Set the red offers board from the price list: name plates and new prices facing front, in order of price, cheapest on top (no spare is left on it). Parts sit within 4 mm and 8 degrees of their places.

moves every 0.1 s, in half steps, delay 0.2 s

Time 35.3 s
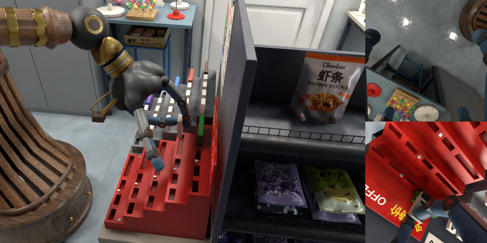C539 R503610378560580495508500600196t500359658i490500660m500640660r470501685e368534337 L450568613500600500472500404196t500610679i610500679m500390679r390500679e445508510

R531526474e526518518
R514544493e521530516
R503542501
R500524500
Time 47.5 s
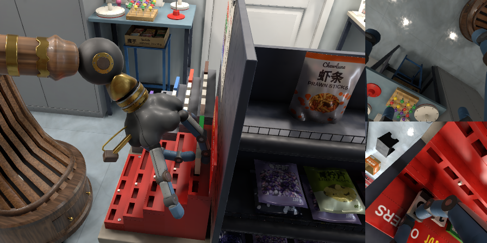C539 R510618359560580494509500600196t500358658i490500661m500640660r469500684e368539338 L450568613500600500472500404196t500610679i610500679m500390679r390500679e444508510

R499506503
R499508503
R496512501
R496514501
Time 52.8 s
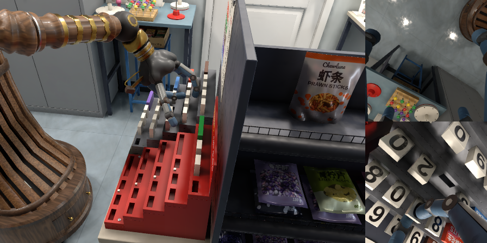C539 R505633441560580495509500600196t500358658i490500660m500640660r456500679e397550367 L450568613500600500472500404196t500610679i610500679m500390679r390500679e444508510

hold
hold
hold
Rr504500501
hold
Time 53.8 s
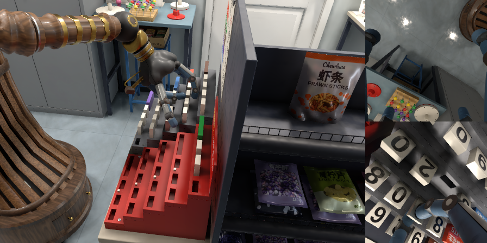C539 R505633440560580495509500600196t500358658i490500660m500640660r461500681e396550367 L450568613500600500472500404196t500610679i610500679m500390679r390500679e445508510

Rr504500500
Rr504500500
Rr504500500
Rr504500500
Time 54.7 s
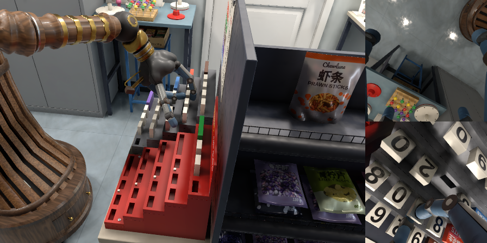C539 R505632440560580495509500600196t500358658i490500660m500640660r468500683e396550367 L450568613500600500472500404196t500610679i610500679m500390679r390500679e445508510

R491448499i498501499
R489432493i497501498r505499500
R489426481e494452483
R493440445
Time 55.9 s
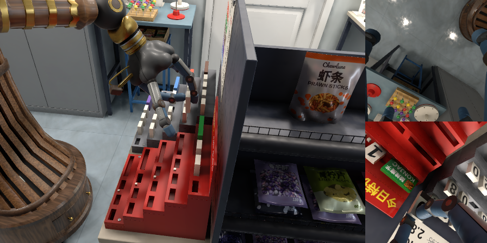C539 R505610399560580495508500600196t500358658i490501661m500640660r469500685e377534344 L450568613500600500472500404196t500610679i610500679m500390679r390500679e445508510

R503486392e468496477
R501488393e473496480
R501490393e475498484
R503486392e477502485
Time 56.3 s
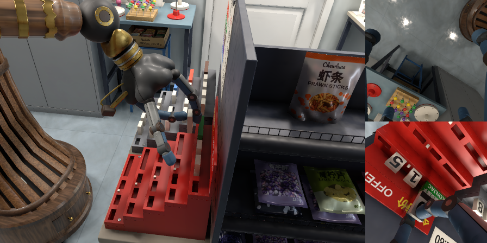C539 R506608376560580495509500600196t500358658i490501661m500640660r469500685e369532338 L450568613500600500472500404196t500610679i610500679m500390679r390500679e445508510

R503486397499502498500e486502490
R503508409e494518496
R509518424e505524502
R508544459e512536509
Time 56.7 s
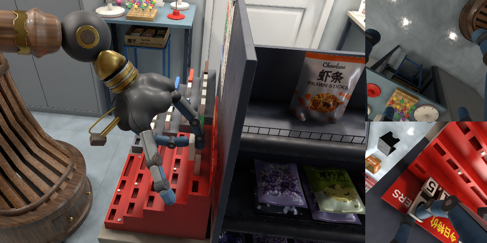C539 R507606353560580495509500600196t500358658i490501661m500640660r469500685e363532335 L450568613500600500472500404196t500610679i610500679m500390679r390500679e444507510

R509548488
R505540502
R501528504
R499512503
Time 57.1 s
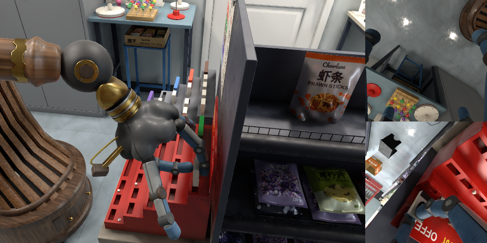C539 R509616347560580495509499600196t500358658i490501661m500640660r469500685e364539336 L450568613500600500472500404196t500610679i610500679m500390679r390500679e444508510

hold
hold
hold
hold
R498498505
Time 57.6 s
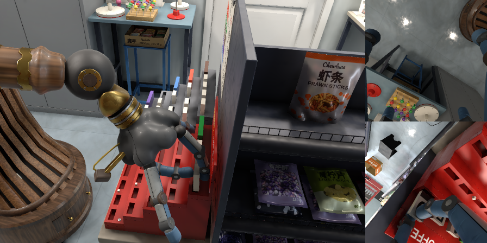C539 R509618347560579495509500600196t500358658i490501661m500640660r469500685e365540336 L450568613500600500472500404196t500610679i610500679m500390679r390500679e444508510

hold
hold
hold
R498498501499500504500
R496500501501500508500
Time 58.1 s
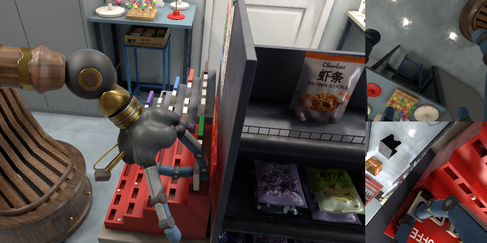C539 R509618348560579495509500600196t500358658i490501661m500640660r469500685e365540336 L450568613500600500472500404196t500610679i610500679m500390679r390500679e444508510

R496502501
R499506503
R499510503
R499512503
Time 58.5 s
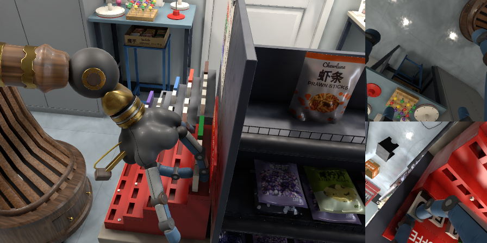C539 R509619348557582495509500600196t500358658i490501661m500640660r469500685e366539337 L450568613500600500472500404196t500610679i610500679m500390679r390500679e444508510

R498512501
R498510501
hold
R499500503
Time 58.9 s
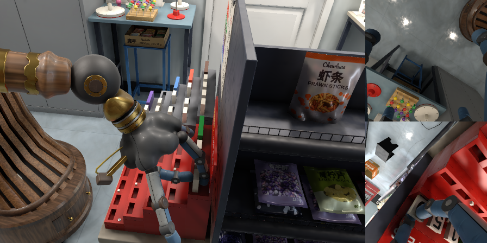C539 R509623347557582495509500600196t500358658i490501661m500640660r469500685e367542337 L450568613500600500472500404196t500610679i610500679m500390679r390500679e444508510

Ri501499499
hold
Ri502498500r496500500
Rr496501500
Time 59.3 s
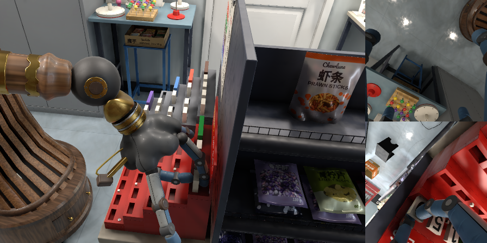C539 R509623348558582495509500600196t500358658i490500660m500640660r469499685e367542337 L450568613500600500472500404196t500610679i610500679m500390679r390500679e444508510

Ri500499500
Ri499501500r496501500
Rr496500500
Ri499501500r496500500
Rr496500500
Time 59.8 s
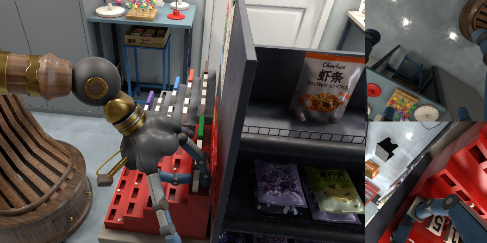C539 R509623348558582495509500600196t500358658i490500660m500640660r464500685e367542337 L450568613500600500472500404196t500610679i610500679m500390679r390500679e444508510

Rr496500500
Rr496499500
Rr496499500
Rr496499500
Rr496499499
hold
R499496503
R494486502r496500499e505490502
R492472503r496501499
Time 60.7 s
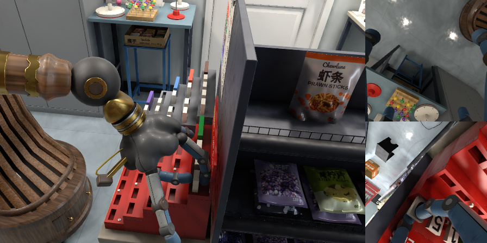C539 R509623348558582495509500600196t500358658i490500660m500640660r465499682e367542337 L450568613500600500472500404196t500610679i610500679m500390679r390500679e444508510

R491452503r496502499
R489442510r496502499
R485452540r496500499e502470499
R484470574r496499499e513476506
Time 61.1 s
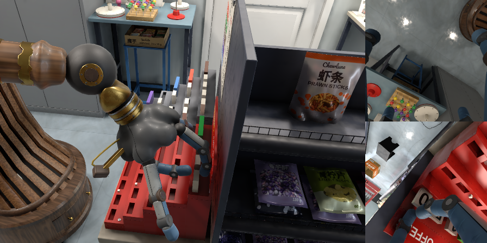C539 R507614349558581495509500600196t500358658i490500660m500640660r460501680e365536336 L450568613500600500472500404196t500610679i610500679m500390679r390500679e445508510

R487492598r496499499e519492512
R488508607e528504518
R487516609499500498500e531512521
R487516609e534514522
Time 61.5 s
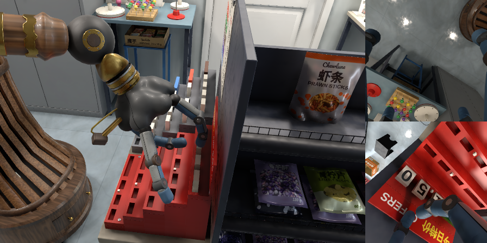C539 R505612367558581495509500600196t500358658i490500660m500640660r456500679e367533337 L450568613500600500472500404196t500610679i610500679m500390679r390500679e445508510

R487514609e534514524
R485516610500498500500e541522530
R486510607e539516531
R486516607e545518537
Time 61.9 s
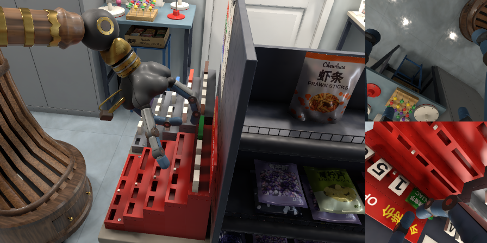C539 R502615391559581494509500600196t500358658i490500660m500640660r455500679e373536341 L450568613500600500472500404196t500610679i610500679m500390679r390500679e444508510

R487516609e547524540
R487514609e548522544
R486514607499500498500e549518548
R484516608
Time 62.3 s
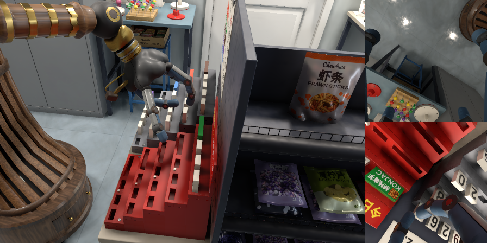C539 R499619415559581495509500600196t500358658i490500660m500640660r455500679e383539349 L450568613500600500472500404196t500610679i610500679m500390679r390500679e444508510

R484514608
R486514607
R486516607e549522565
R486514607501500497500e549518569
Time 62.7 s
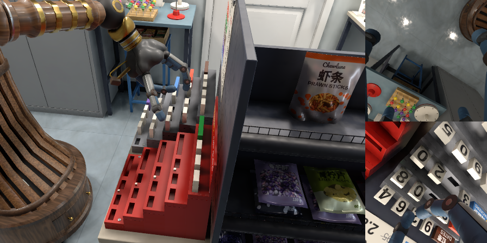C539 R497622435559580494509500600196t500358658i490500660m500640660r455500679e390543358 L450568613500600500472500404196t500610679i610500679m500390679r390500679e444508510

R485514605e545520571
R485518604e542524574
R490530589
R495546568
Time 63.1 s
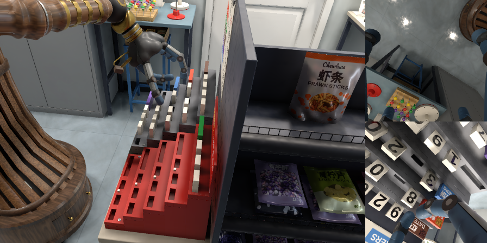C539 R494626459560580494509500600196t500358658i490500660m500640660r455500679e401547372 L450568613500600500472500404196t500610679i610500679m500390679r390500679e445508510

R500556536
R502554510
R503540497e500522511
R503526497
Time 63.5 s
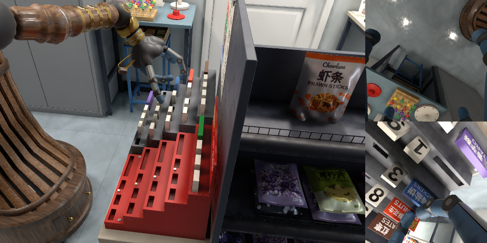C539 R494636472560580494510500600196t500358658i490500660m500640660r455500679e406555385 L450568614500600500472500404196t500610679i610500679m500390679r390500679e445508510

hold
R497502499
R499498498
hold
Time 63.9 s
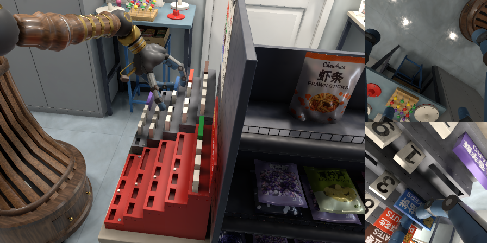C539 R495641471560580495509500600196t500358658i490500660m500640660r455500679e406558386 L450568613500600500472500404196t500610679i610500679m500390679r390500679e445508510

Rr504500501
hold
Rr504500501
Rr504500501
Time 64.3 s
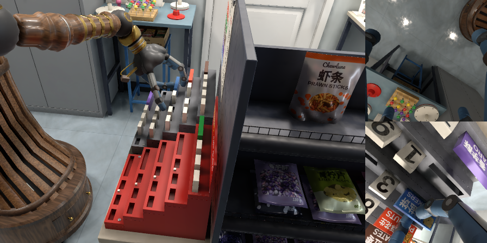C539 R495642471560580495509500600196t500358658i490500660m500640660r458500680e406558386 L450568613500600500472500404196t500610679i610500679m500390679r390500679e444508510

Rr504500501
Rr504500501
Rr504500501
Rr504500501
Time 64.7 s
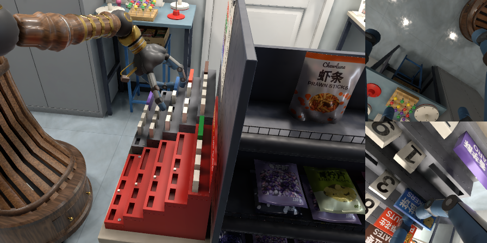C539 R495642471560580495509500600196t500358658i490500660m500640660r461500681e406558386 L450568613500600500472500404196t500610679i610500679m500390679r390500679e444508510

Rr504500500
Rr504500500
Rr504500500
Rr504500500
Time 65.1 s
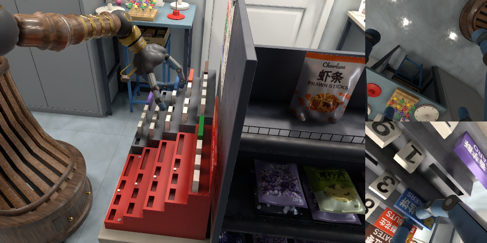C539 R495642471560580495509500600196t500358658i490500660m500640660r467500682e406558386 L450568613500600500472500404196t500610679i610500679m500390679r390500679e445508510

Rr504500500
Rr504500500
Ri499501500r504500500
R497498497r504500500
hold
Ri499501499r504499500
Ri499500498r505499499
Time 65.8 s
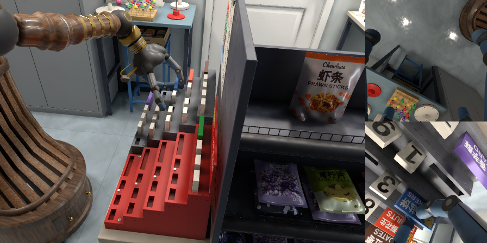C539 R495641471560580495509500600196t500358658i490501661m500640660r468500684e406558386 L450568613500600500472500404196t500610679i610500679m500390679r390500679e445508510

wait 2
R497488499
R495476498
R495460498
R493448498
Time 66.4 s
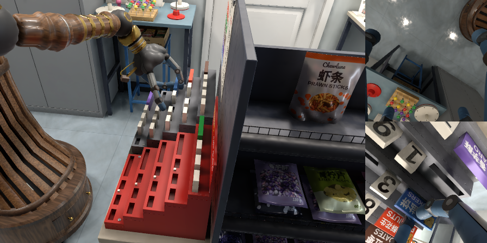C539 R495640471560580495509500600196t500358658i490500660m500640660r469500684e406557385 L450568613500600500472500404196t500610679i610500679m500390679r390500679e444508510

R489432493e503458486
R486424480
R493440445
R501464410
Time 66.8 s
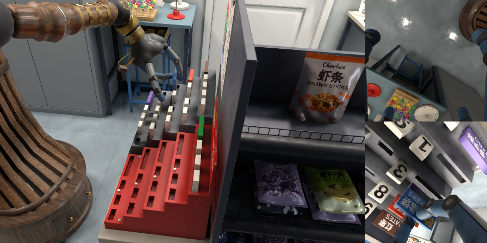C539 R494628470560580495509500600196t500358658i490500660m500640660r469500684e406549381 L450568613500600500472500404196t500610679i610500679m500390679r390500679e444508510

R504480390500500500500e459478428
R504486390
R505486392
R503486392
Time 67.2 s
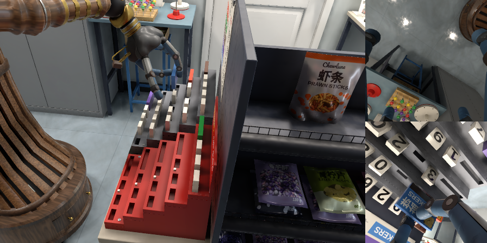C539 R494621454560580495509500600196t500358658i490500660m500640660r469500684e399545369 L450568613500600500472500404196t500610679i610500679m500390679r390500679e444508510

R503486392e451482441
R505486392e454480449
R505486392e453486453
R505486392e452488456
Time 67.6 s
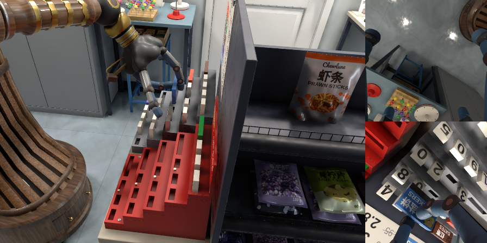C539 R496618427560580495509500600196t500358658i490500660m500640660r469500684e385540352 L450568613500600500472500404196t500610679i610500679m500390679r390500679e445508510

R503486392e453486460
R504488394e457484464
R506502406
R508520423
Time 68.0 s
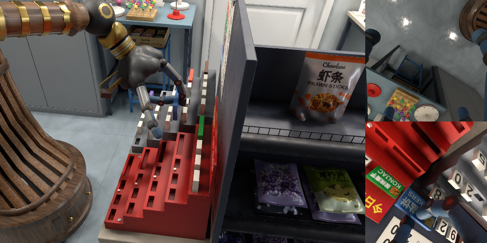C539 R497616404560580495509500600196t500358658i490500660m500640660r469500684e374537342 L450568613500600500472500404196t500610679i610500679m500390679r390500679e445508510

R510540456
R510550486
R505542502
R501526502
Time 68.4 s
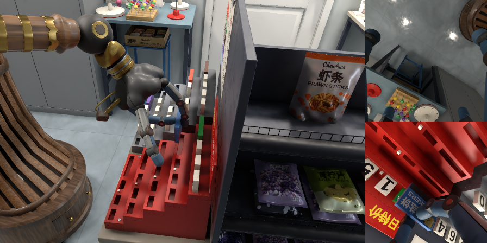C539 R500622390560580495509500600196t500358658i490500660m500640660r469500684e371541340 L450568613500600500472500404196t500610679i610500679m500390679r390500679e445508510

R498512501
hold
hold
hold
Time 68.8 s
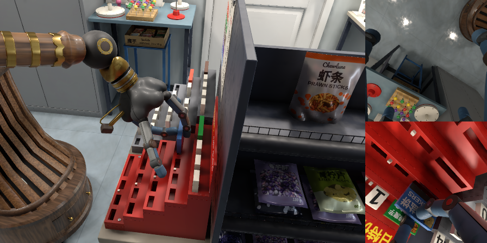C539 R500627390560580495509500600196t500358658i490500660m500640660r469500684e371544341 L450568613500600500472500404196t500610679i610500679m500390679r390500679e445508510

hold
hold
hold
R499496503
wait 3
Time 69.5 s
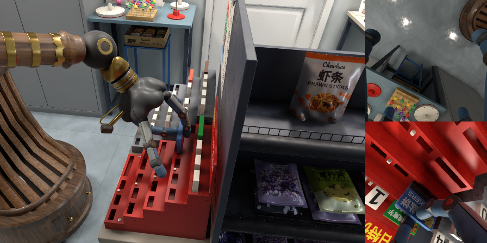C539 R501627390560580495509500600196t500358658i490500660m500640660r469500684e371544341 L450568613500600500472500404196t500610679i610500679m500390679r390500679e445508510

R498500501506500498500e503500501
R498500501510500498500e497506499
R498500501
R498502501
R498506501
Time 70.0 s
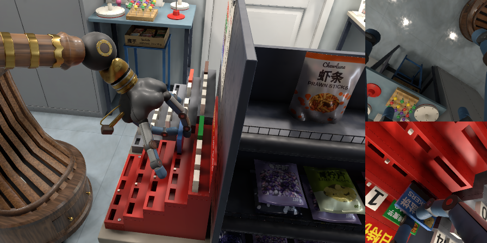C539 R501627390561580498509496599196t500358658i490500660m500640660r469500684e370545340 L450568613500600500472500404196t500610679i610500679m500390679r390500679e445508510

R498508501
R497504499
R497502497
R497504499498500501500
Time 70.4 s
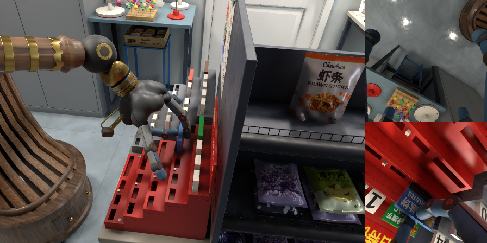C539 R501629390561580498509495600196t500358658i490500660m500640660r469500684e370546340 L450568613500600500472500404196t500610679i610500679m500390679r390500679e445508510

R498508501494500500500
R497510503492500501500
R498510505492500501500
R499510504494500500500
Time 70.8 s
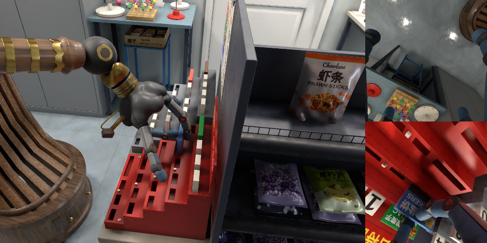C539 R501630390561579496509498600196t500358658i489501658m500640660r469500684e371546341 L450568613500600500472500404196t500610679i610500679m500390679r390500679e445508510

R499510504
hold
Ri501499503
hold
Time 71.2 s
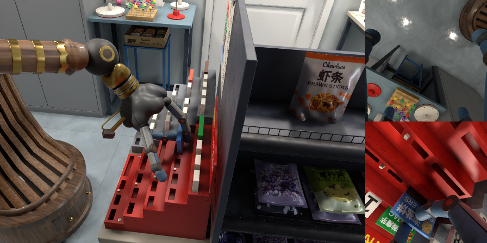C539 R501632390560579493509502600196t500358658i489500658m500640660r469499684e372547342 L450568613500600500472500404196t500610679i610500679m500390679r390500679e445508510

Ri501499503
Ri501499502
R498496501i501500501
R498492501i501500500
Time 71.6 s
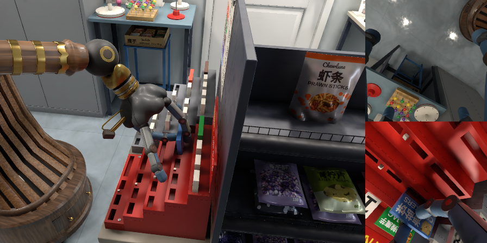C539 R501632390560579493509502600196t500358658i490500661m500640660r469499684e372547342 L450568613500600500472500404196t500610679i610500679m500390679r390500679e445508510

R498488501
R498488501
R498492501i497501497
Ri495501495
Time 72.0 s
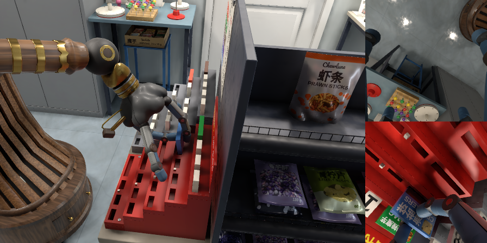C539 R501631390560580493509502600196t500358658i492500662m500640660r469499684e372546342 L450568613500600500472500404196t500610679i610500679m500390679r390500679e445508510

Ri494501494
Ri494501494
R498496501501500502500
R497496499508500510500i496500497
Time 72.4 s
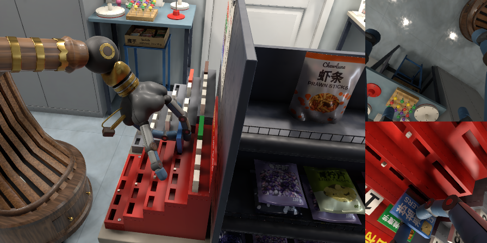C539 R501631390560580493509502600196t500358658i489501659m500640660r469499684e372546342 L450568613500600500472500404196t500610679i610500679m500390679r390500679e445508510

R497494499513500519500
R498494501511500513500e516482509
R498498501
R496504501
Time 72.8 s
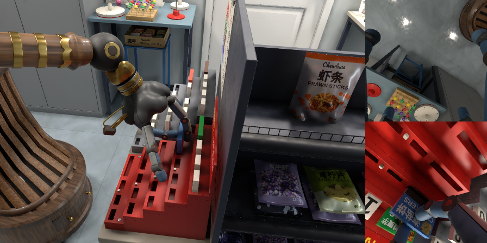C539 R501630390553585499509496599196t500358658i488501659m500640660r468499685e374542343 L450568613500600500472500404196t500610679i610500679m500390679r390500679e445508510

R497506499
R497506499
R497504497498500501500
R497504499496500501500
